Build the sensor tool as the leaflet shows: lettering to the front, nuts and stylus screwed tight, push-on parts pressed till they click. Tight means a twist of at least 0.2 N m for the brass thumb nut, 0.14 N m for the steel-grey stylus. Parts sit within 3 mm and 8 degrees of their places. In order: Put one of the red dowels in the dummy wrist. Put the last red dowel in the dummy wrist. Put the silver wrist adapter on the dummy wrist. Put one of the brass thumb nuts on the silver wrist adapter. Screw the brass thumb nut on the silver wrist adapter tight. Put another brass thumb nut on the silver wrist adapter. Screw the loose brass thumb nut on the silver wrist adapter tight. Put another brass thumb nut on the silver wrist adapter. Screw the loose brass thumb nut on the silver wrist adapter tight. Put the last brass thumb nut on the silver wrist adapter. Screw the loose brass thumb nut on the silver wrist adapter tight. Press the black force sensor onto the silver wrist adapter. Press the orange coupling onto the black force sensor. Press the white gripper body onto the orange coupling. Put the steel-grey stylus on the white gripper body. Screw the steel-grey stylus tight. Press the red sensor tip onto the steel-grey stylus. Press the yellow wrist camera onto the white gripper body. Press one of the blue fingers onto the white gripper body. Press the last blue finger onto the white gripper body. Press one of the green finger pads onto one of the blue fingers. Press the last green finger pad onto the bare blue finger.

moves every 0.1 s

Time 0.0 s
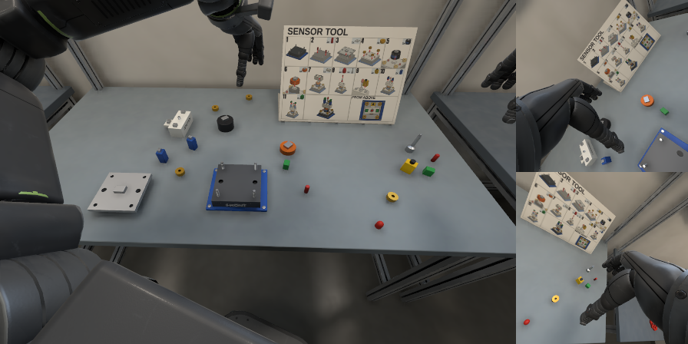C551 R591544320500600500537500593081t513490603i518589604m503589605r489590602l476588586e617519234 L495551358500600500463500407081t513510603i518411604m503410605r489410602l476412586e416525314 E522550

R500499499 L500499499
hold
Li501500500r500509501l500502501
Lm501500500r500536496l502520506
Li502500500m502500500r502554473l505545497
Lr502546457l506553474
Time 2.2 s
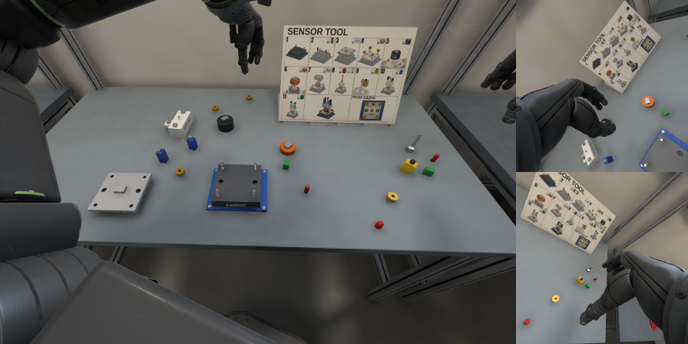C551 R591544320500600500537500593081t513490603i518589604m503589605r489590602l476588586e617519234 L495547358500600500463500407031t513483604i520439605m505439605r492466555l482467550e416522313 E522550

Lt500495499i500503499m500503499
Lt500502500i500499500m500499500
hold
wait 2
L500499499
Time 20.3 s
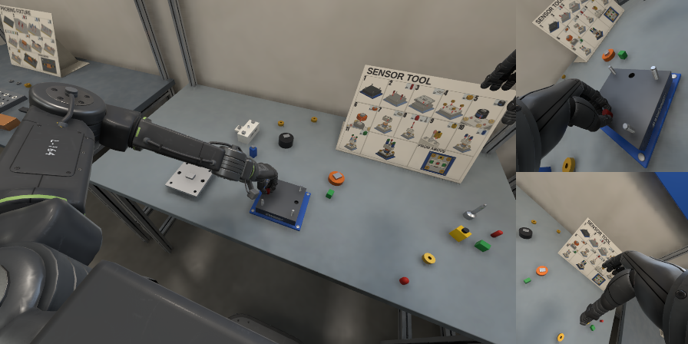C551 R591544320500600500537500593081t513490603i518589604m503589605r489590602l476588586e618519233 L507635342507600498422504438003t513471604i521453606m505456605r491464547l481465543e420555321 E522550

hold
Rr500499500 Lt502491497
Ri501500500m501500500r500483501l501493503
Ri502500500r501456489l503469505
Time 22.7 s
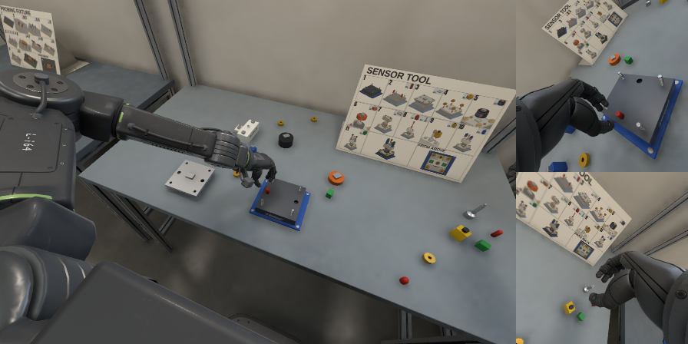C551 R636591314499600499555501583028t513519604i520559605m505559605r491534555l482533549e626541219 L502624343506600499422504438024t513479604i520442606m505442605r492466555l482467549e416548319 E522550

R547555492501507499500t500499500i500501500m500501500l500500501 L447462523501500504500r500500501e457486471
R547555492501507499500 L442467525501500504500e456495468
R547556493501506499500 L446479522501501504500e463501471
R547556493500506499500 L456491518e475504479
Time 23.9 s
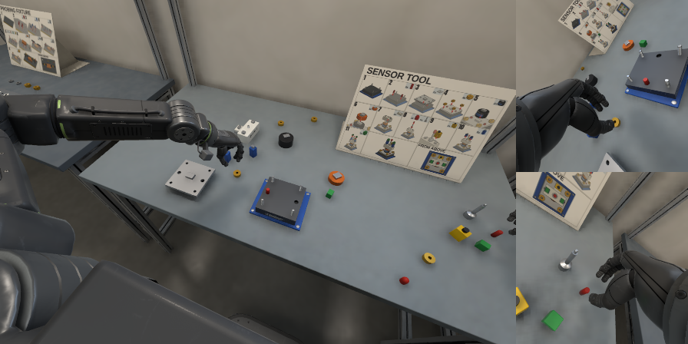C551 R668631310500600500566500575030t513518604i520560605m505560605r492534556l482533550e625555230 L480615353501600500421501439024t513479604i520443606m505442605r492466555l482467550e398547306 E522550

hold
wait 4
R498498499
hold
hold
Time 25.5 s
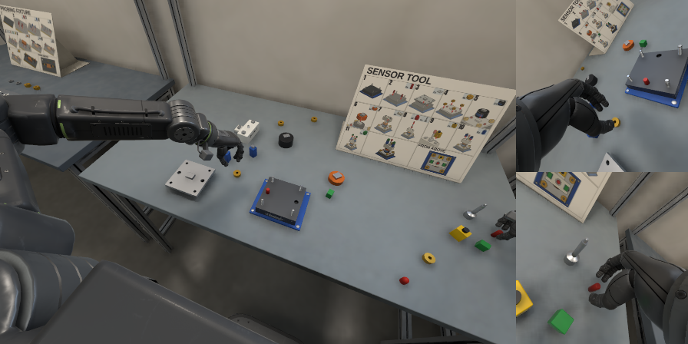C551 R667639310500600500567500574030t513518604i520560605m505560605r492534556l482533550e624560233 L480615353501600500421501439024t513479604i520443606m505442605r492466555l482467550e398547306 E522550

hold
hold
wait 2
Rt500504500i500495500m500495500
hold
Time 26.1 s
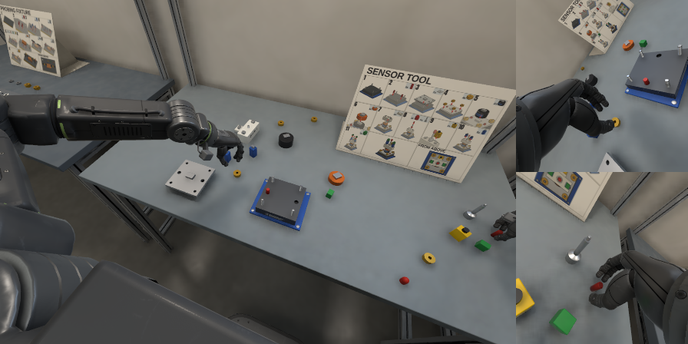C551 R667641310500600500567500574029t513518604i520560605m505560605r492534556l482533550e624560233 L480615353501600500421501439024t513479604i520443606m505442605r492466555l482467550e398547306 E522550

Rt500504500i500495500
Rt500504500i500495500m500495500
Ri500495500m500495500
Rt500503500i500495500m500495500
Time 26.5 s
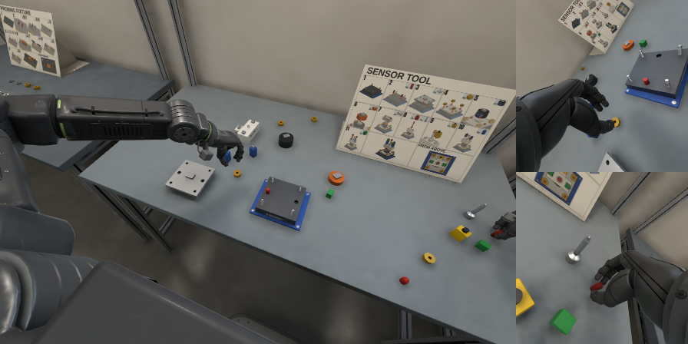C551 R667641310500600500567500574017t513523604i520553605m505553605r492534556l482533550e624560233 L480615353501600500421501439024t513479604i520443606m505442605r492466555l482467550e398547306 E522550

Rt500503500i500494500m500495500
Rt500504500i500494500m500495500
Rt500504500i500494500m500495500
Rt500504500i500494500m500495500
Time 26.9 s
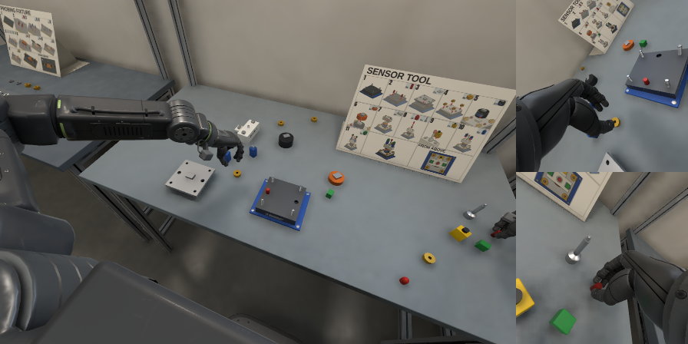C551 R667641310500600500567500574008t513527604i520547606m505548605r492534556l482533550e624560233 L480615353501600500421501439024t513479604i520443606m505442605r492466555l482467550e398547306 E522550

Rt499500500m500499500
Rt500505499i499497499m500498499r500500499l500500499
Rt501510497i498496498m500496498r500500497l501500498
Rt502513496i498496498m499495497
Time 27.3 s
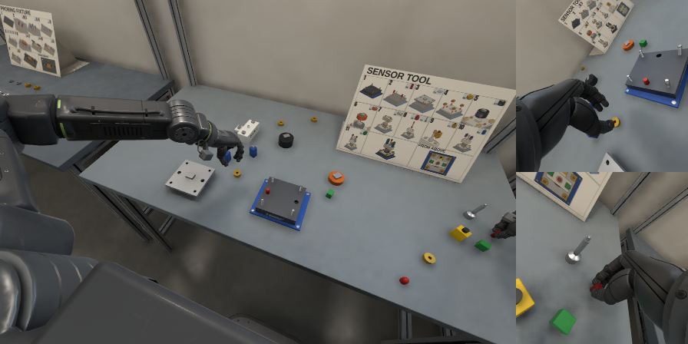C551 R667641310500600500567500574006t512527605i520544606m505546606r492534555l482533550e624560233 L480615353501600500421501439024t513479604i520443606m505442605r492466555l482467550e398547306 E522550

Rt501508497i499497498m500497498l501500498
Rt501507498r500500498l501500498
R499497499r500500498
R496486499r500500498l500500498
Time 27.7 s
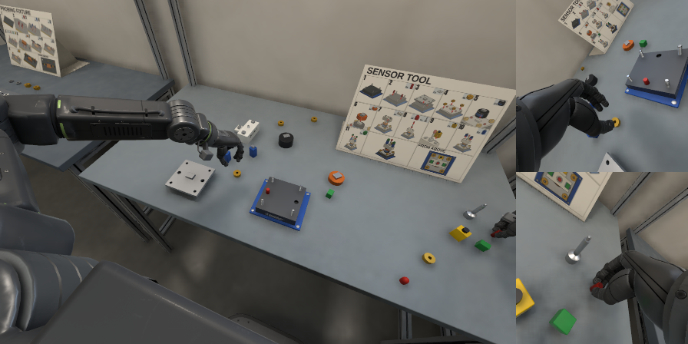C551 R667641310500600500567500574005t513529604i520545605m506547605r492534552l483533547e624560233 L480615353501600500421501439024t513479604i520443606m505442605r492466555l482467550e398547306 E522550

R490473500500498500500
R473464503501495500500m499496498r500500498l500500498
R456461506501492500500
R440465509501490499500t501508497i499495498m499495498r500500498l500501498
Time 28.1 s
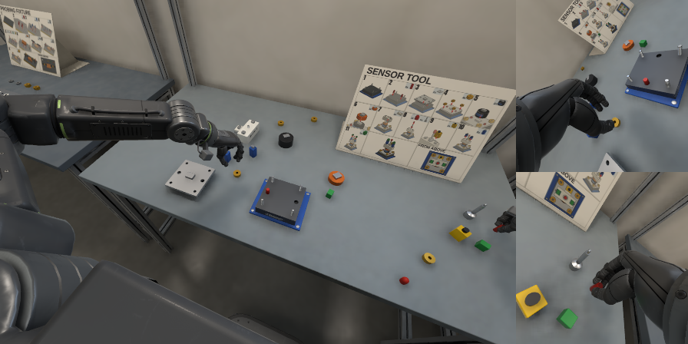C551 R661632311500600500564500577005t513529604i520545605m505547605r492534550l482533545e625555228 L480615353501600500421501439024t513479604i520443606m505442605r492466555l482467550e398547306 E522550

R432471511501488499500t501509497r500501498e503485487
R427478511501487500500t501510497i498495498e502489494
R425483512501486500500i498494498m500494497l500501499e500491501
R423488511501486500500r500501499
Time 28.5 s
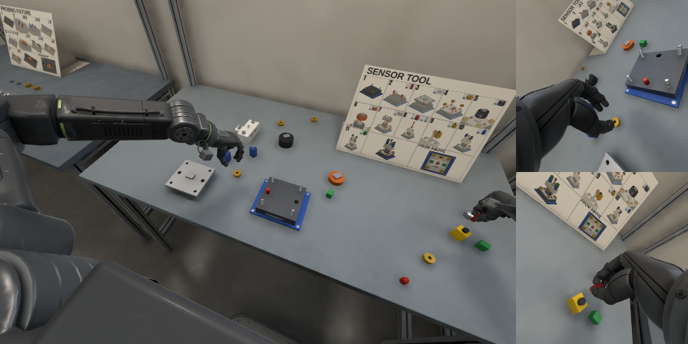C551 R643625314501600501555498583004t513529604i520545605m505546605r492534548l482534544e626551224 L480615353501600500421501439024t513479604i520443606m505442605r492466555l482467550e398547306 E522550

R422490512501486500500 L500499499
R422493511501486500500
R422494512501486501500
R422496512501486501500
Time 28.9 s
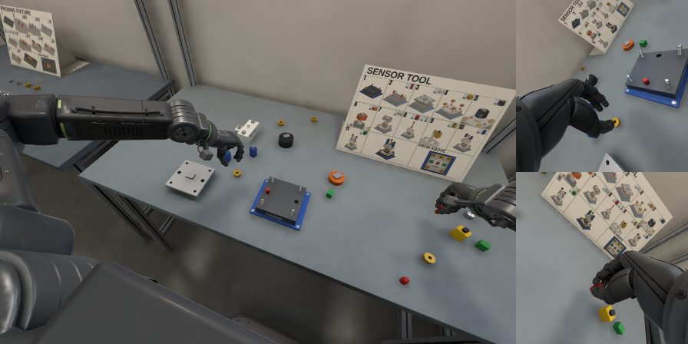C551 R616622319502600503541496591004t513529604i520544605m505546605r492535548l482535543e626551228 L480615353501600500421501439024t513479604i520443606m505442605r492466555l482467550e399547306 E522550

R423498512501486501500t500510497r499501499e493500532
R423499511501486500500e489499536
R423499511501486500500
R423500511501486500500
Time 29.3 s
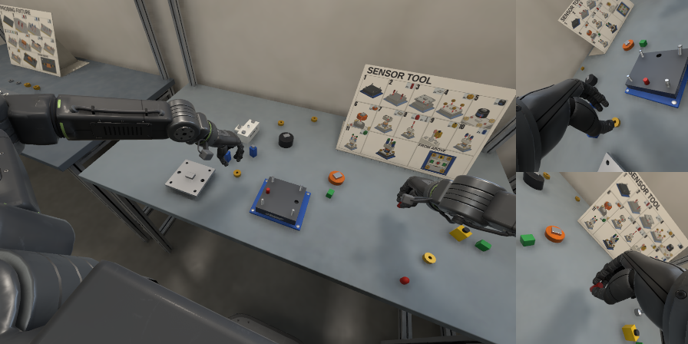C551 R595621322502600504528496596004t513529604i520544605m505546605r491536547l482535543e623550238 L480614353501600500421501439024t513479604i520443606m505442605r492466555l482467550e398546306 E522550

R424501511501486500500
R424503512501486500500
R424504511501486500500
R424505511501486501500
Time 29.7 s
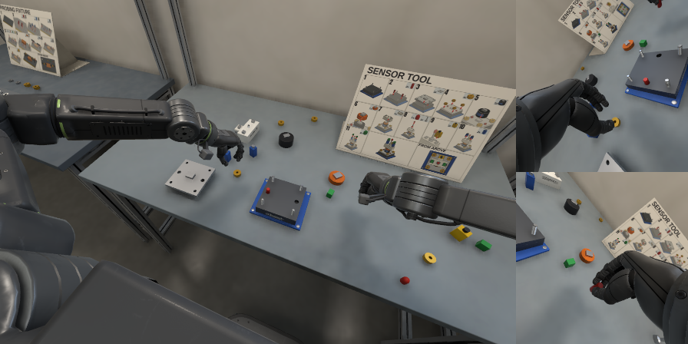C551 R571621326501600505514495599004t513529604i520544605m505546605r491536547l482535543e617552252 L480614353501600500421501439024t513479604i520443606m505442605r492466555l482467550e399546306 E522550

R424505511502486501500
R425507511502486501500e462510545
R426508511502487501500
R431510510502488500500
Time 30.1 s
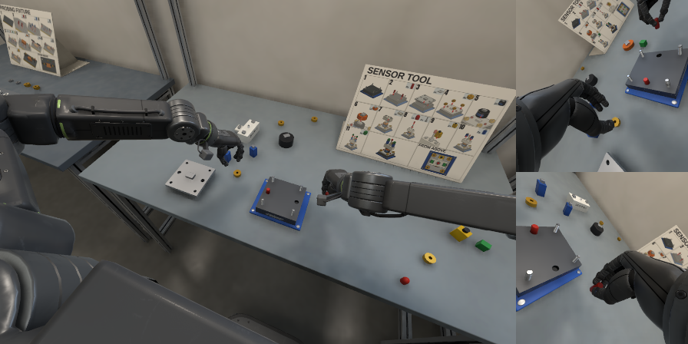C551 R548624330500600506499494600004t513529604i520544605m505546605r491536547l482535543e606556266 L480614353501600500421501439024t513479604i520443606m505442605r492466555l482467550e399546306 E522550

R439512508501489500500
R457514505501492500500
R475515503501495501500
R489512501
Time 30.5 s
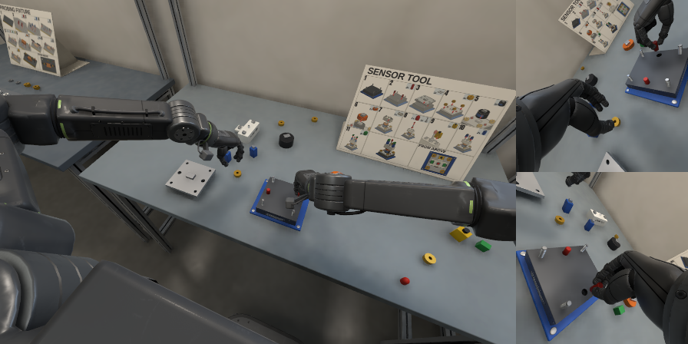C551 R529629333500600507487493599003t513529604i520544605m505546605r491536547l482535543e596560274 L480615353501600500421501439024t513479604i520443606m505442605r492466555l482467550e399546306 E522550

R496507499
hold
hold
hold
hold
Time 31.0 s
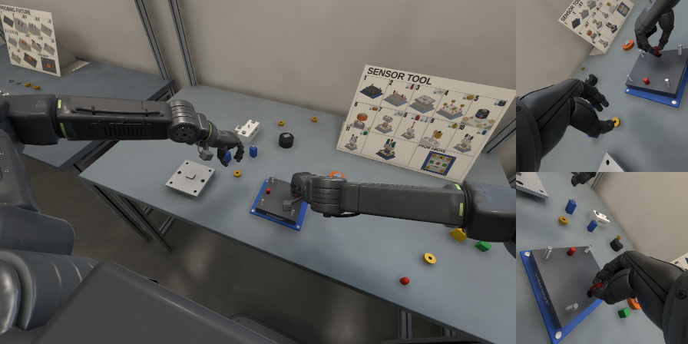C551 R528630333499600508486492599003t513529604i520544605m505546605r491536547l482535543e595562274 L480615353501600500421501439024t513479604i520443606m505442605r492466555l482467550e399547306 E522550

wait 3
R502500498
hold
R502500498
hold
hold
R502499497498500499500
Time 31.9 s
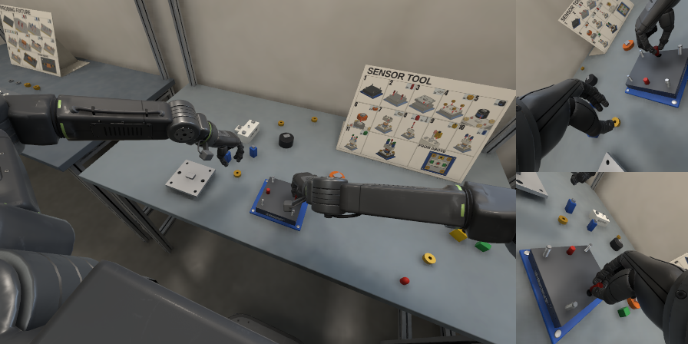C551 R528631333499600508486492599003t513529604i520544605m505546605r491536547l482535543e595562274 L480615353501600500421501439024t513479604i520443606m505442605r492466555l482467550e399546306 E522550

R502500496496500499500
R502500496496500499500
R502501497
R501501498
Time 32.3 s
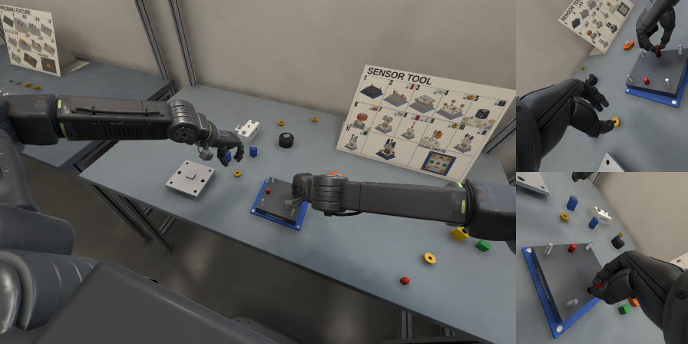C551 R529631332500600504486496599003t513529604i520544605m505546605r491536547l482535543e595561274 L480615353501600500421501439024t513479604i520443606m505442605r492466555l482467550e399546306 E522550

R501502499
R501502499
R501503499
R500503498
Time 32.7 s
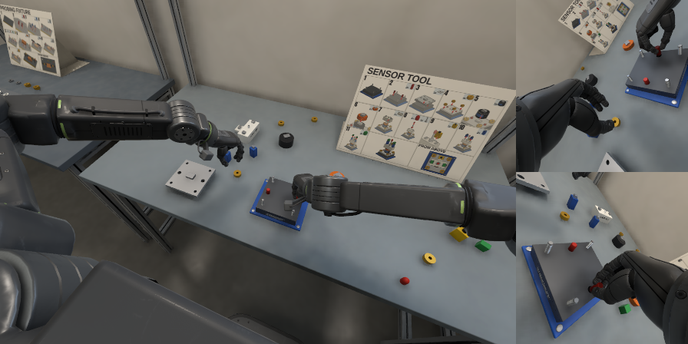C551 R529632332500600504486496599003t513529604i520544605m505546605r491536547l482535543e595561274 L480615353501600500421501439024t513479604i520443606m505442605r492466555l482467550e399546306 E522550

R500503498
R500503498
R501503499
hold
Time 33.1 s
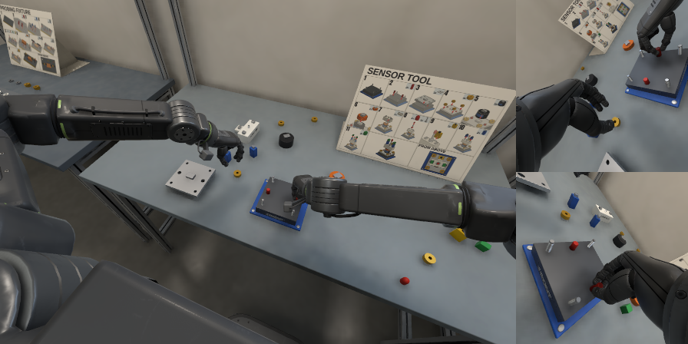C551 R529633332500600504486496599003t513529604i520544605m505546605r491536547l482535543e595562274 L480615353501600500421501439024t513479604i520443606m505442605r492466555l482467550e399547306 E522550

Rt499506498i499497499m500496498
hold
hold
R500502498
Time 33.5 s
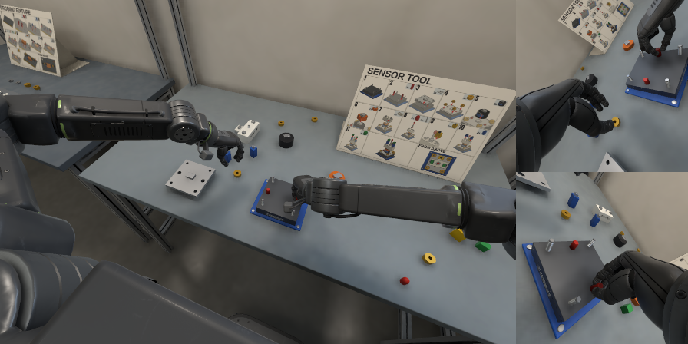C551 R529633332500600504486496599004t513529604i520545605m505546605r491536547l482535543e595562274 L480615353501600500421501439024t513479604i520443606m505442605r492466555l482467550e399546306 E522550

R500505498
hold
R501503499
hold
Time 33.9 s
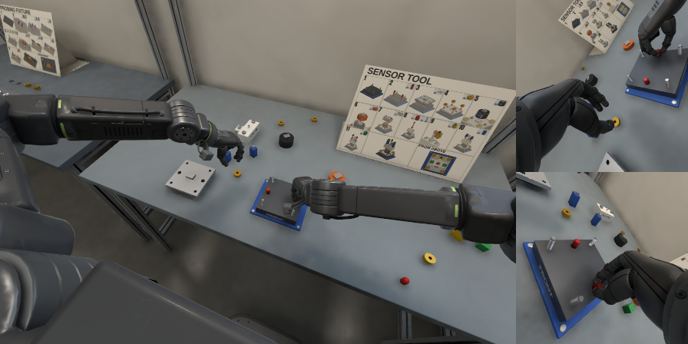C551 R529635332500600504486496599004t513529604i520545605m505547605r491536547l482535543e594563274 L480615353501600500421501439024t513479604i520443606m505442605r492466555l482467550e399546306 E522550

R501500499
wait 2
Lt500501500i500498500
Lt500507501i499490501m500507495
Lt499518502i497479501m499518481
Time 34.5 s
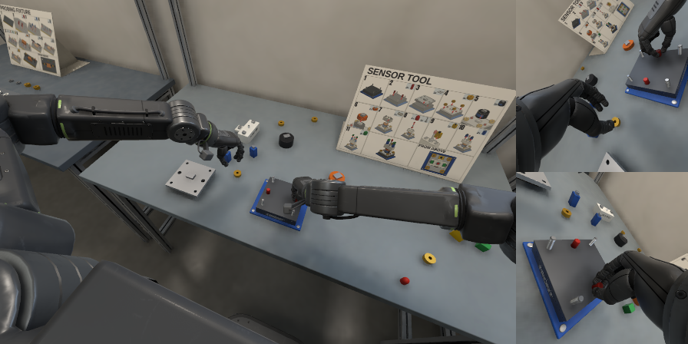C551 R529635332500600504486496599004t513529604i520545605m505547605r491536547l482535543e595563274 L480615353501600500421501439025t513480604i520442606m505443605r492466555l482467550e399547306 E522550

Lt500526500i496475499m500520468
Lt500525498i494478497m500512466
Li496487497m501504476
Li496494498
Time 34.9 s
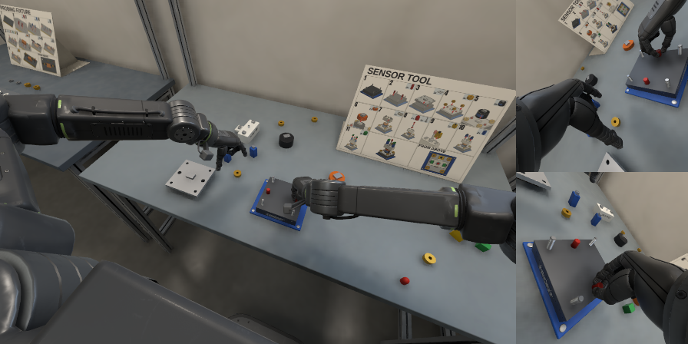C551 R529635332500600504486496599004t513529604i520545605m505547605r491536547l482535543e595563274 L480615353501600500421501439055t513506605i515414605m505463570r492466555l482467550e399547306 E522550

Li498498499m500501495
hold
hold
hold
Rt500503499i499498499m500498499 L492497500500496501500t500492500i500510499
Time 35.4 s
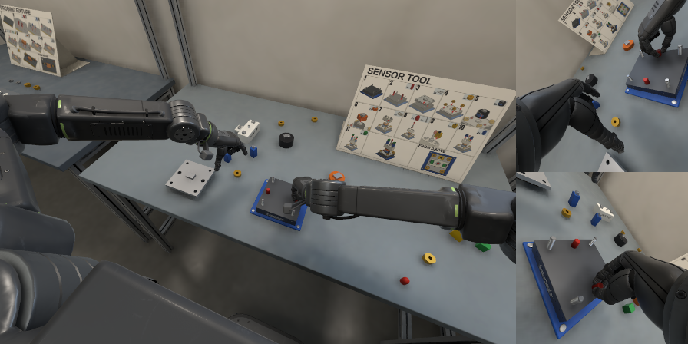C551 R529635332500600504486496599004t513529604i520545605m505547605r491536547l482535543e595563274 L480615353501600500421501439060t513510603i513411604m505464563r492466555l482467550e399547306 E522550

Rt500501500i500499500m500499500 L481496502500492501500t500488497i500517491
Rt500499500i500501500m500501500 L465501504501485501500t500485491i500517488
Rt500498500i500502500m500502500 L452508506501480500500t500487487i500511488
Rt500498500i500503500m500503500 L443517507500477500500t500489489i501509494
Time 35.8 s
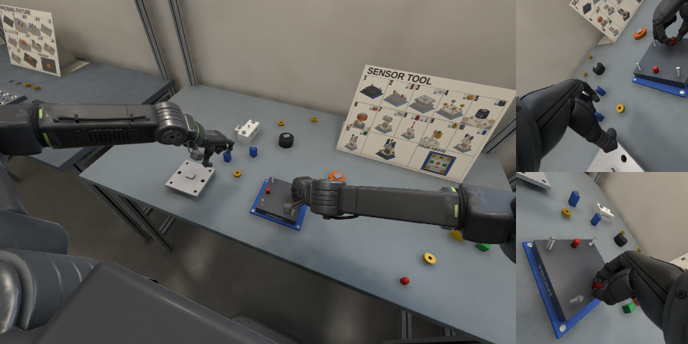C551 R529635332500600504486496599008t513527604i520547606m505548605r491536547l482535543e594563274 L469616355500600500432500427033t513493594i513431592m505464562r492466555l482467550e394548301 E522550

R500498499t500497500i500503500m500503500 L439522507500476500500t501490494i501504498
R500496499t500492500i500512500m500509500r500499503l500500501 L438528507500475501500t500496498i501505500
R501493499t500494500i500510500l500498504 L440531507500476501500t500496499
R501490498t500497500r500498506l500499503 L449532506500480501500t500499500m500500499
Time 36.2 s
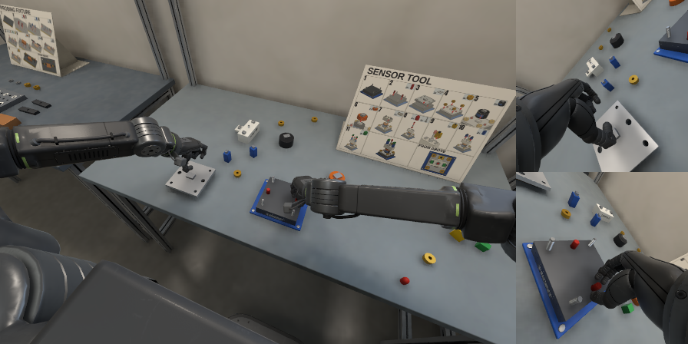C551 R529634332500600504486496599021t513522604i520555606m505555605r491535549l481534544e595563274 L453623357500600500450500413024t513486591i514436591m505464562r492466555l482467550e387552291 E522550

R501487498 L461530504500485501500i500501500m500499500
R503482497r500500503l501500501 L477521502500490501500i500501500m501500500
R507477493r500500502l501500501 Lt500498499i500504499m500500499r500500499l501500499
R518474484499500500500 Lt500500499i500501500m500501500r500499500l501500501
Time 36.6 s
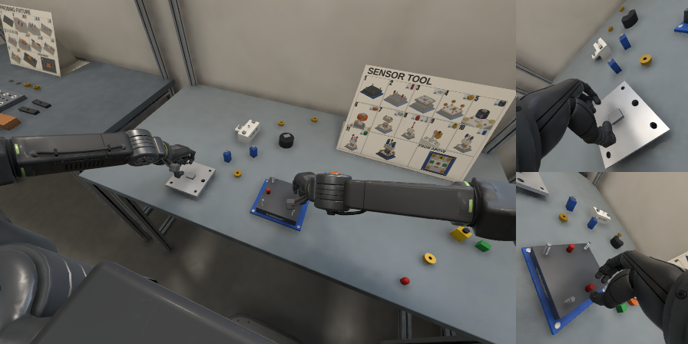C551 R530629332500600504487496599024t513521604i520558606m505558605r491534553l482533547e596559274 L443631359500600500463500407022t513485591i514438591m506463562r492466555l482467549e386554289 E522550

R529473474r500500502l500500501 L500500499t500499500i499499500r500500501
R540474465t500499500l500500501 Lm500500501r500500501
R546476459499500500500l500500501 Li500498500
R550479456498500500500l500500501
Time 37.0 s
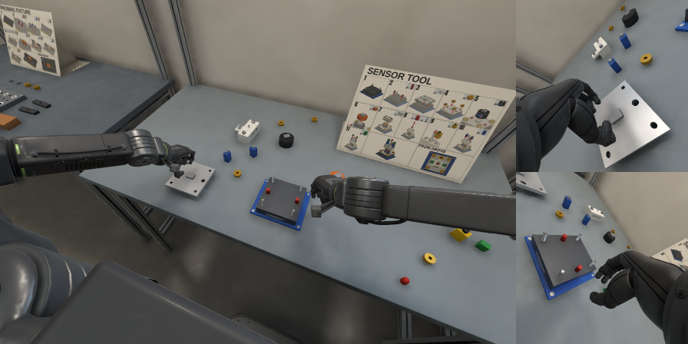C551 R542620321500600503487497599024t513521604i520558606m505558605r491534555l482533548e607553265 L442631359500600500463500407021t513484590i514437591m505464563r492466556l483467550e386554289 E522550

R551481455l500500501
R552483455e537483439
R552485454498500500500e534483434
R552487454l501500501e530487428
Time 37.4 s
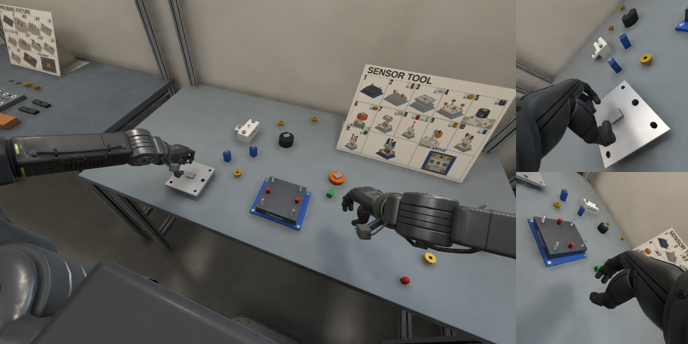C551 R558615308500600502487498599025t513521604i520558606m505558605r491534555l481533549e620548246 L442631359500600500463500407021t513484591i514437591m505464563r492466556l483467550e386554289 E522550

R550490455498500500500
R543497461
R534502469
R522503480
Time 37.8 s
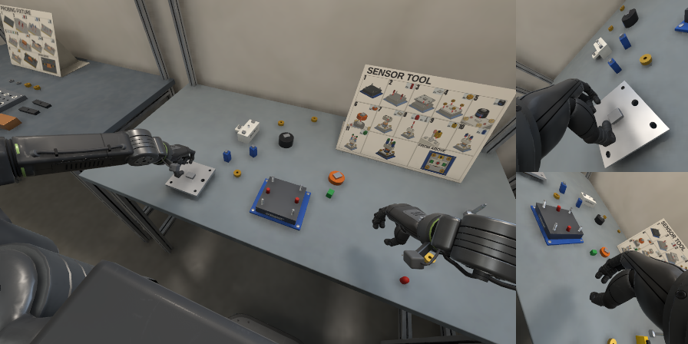C551 R571614297500600501487499599025t513521604i520558606m505558605r491534555l482533550e626547225 L442631359499600500463500407021t513484591i514437591m505464563r492466556l483467550e386554290 E522550

Rl500499500
hold
hold
hold
hold
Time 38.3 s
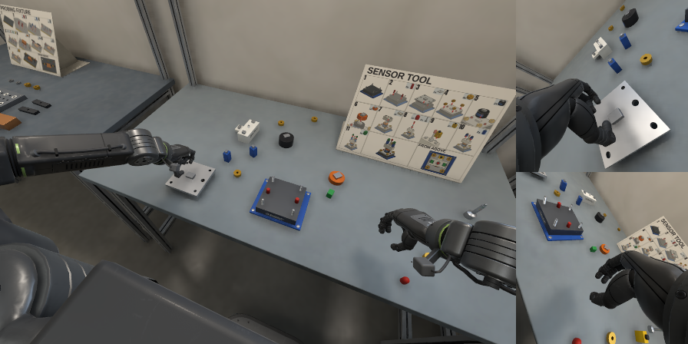C551 R573614295500600501486499599025t513521604i520558606m505558605r491534555l482532550e627547220 L442631359499600500463500407021t513484591i514437591m505464563r492466556l483467550e386554290 E522550

L501507499501501500500
L501515500
R500500499 L501522500
L501525500500501499500
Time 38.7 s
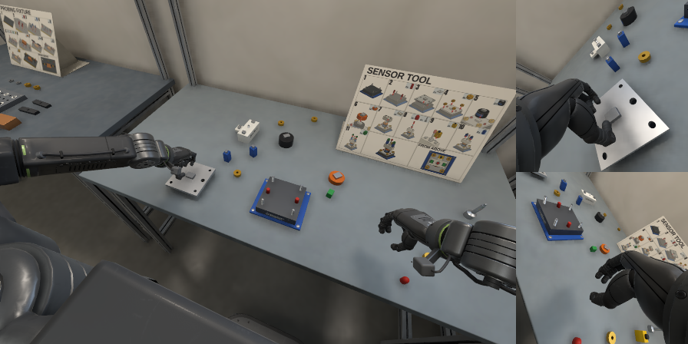C551 R573614295500600501487499599025t513521604i520558606m505558605r491534555l482532550e627547220 L442635359499600500463500407021t513484591i514437591m505464563r492466556l483467550e387554291 E522550

L501523499
L501519499
L501512498
hold
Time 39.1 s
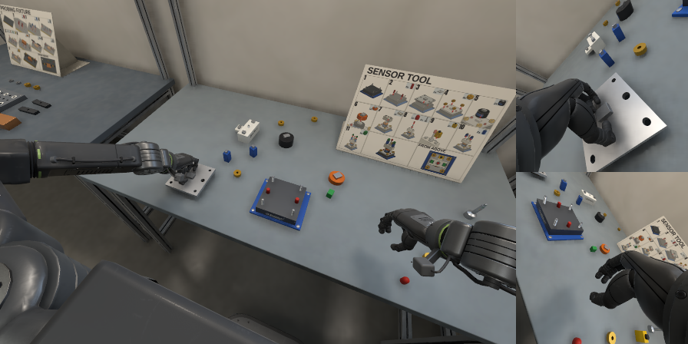C551 R573614295500600500487500599025t513521604i520558606m505558605r491534555l482532550e627547220 L443641359500600500462500408021t513484591i514437591m505464563r492466556l483467550e389555294 E522550

hold
Li500500501
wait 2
Lt501495500i500504501
hold
